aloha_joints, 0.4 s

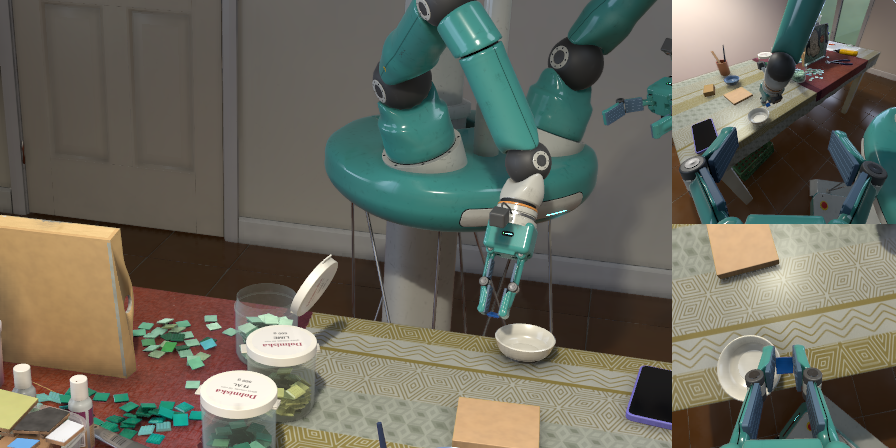R joints 0 44 115 81 -44 136, 539 -284 828, 36 -42 -83, -76 -65 0, 19. L joints 7 19 129 71 57 31, 414 42 1046, 14 -94 -31, -99 -13 -6, 96. Torso joints 539. Camera 1796 -1175 1573, -83 41 -38, 43 90 3
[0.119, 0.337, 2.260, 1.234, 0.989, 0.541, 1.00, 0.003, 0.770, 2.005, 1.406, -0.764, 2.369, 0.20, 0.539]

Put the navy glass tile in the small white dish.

[0.118, 0.338, 2.259, 1.234, 0.989, 0.542, 1.00, -0.090, 0.933, 1.889, 1.388, -0.847, 2.456, 0.16, 0.539]
